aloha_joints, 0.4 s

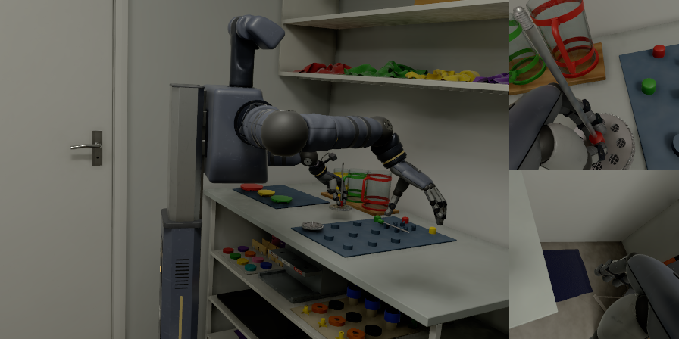R joints 69 101 -68 133 -120 73 -112, 399 -440 241, 0 0 -100, 87 -50 0, 96, tips 15 -12 123, 21 106 124, 4 106 125, -13 107 122, -28 104 102. L joints 8 54 -17 108 32 -57 69, 543 349 69, 21 -34 -92, -86 -51 0, 8, tips 14 -36 124, 23 -57 125, 6 -61 125, -10 -43 56, -22 -42 51. Torso joints 720. Base. Camera -263 -1557 565, 23 96 -19, 97 -22 5
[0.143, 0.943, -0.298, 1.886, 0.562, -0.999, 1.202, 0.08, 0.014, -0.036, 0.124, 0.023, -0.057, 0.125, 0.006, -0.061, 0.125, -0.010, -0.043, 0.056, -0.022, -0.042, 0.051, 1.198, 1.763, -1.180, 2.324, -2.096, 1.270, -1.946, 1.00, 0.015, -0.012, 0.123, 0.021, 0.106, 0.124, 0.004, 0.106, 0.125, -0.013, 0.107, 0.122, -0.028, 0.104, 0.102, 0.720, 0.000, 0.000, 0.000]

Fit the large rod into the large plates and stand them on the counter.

[0.138, 0.868, -0.272, 1.820, 0.377, -1.097, 1.365, 0.00, 0.016, -0.050, 0.119, 0.022, -0.052, 0.123, 0.006, -0.053, 0.122, -0.010, -0.043, 0.056, -0.021, -0.042, 0.051, 1.198, 1.764, -1.180, 2.325, -2.096, 1.269, -1.946, 1.00, 0.015, -0.012, 0.123, 0.021, 0.106, 0.124, 0.004, 0.106, 0.125, -0.013, 0.107, 0.122, -0.028, 0.104, 0.102, 0.720, 0.000, 0.000, 0.000]
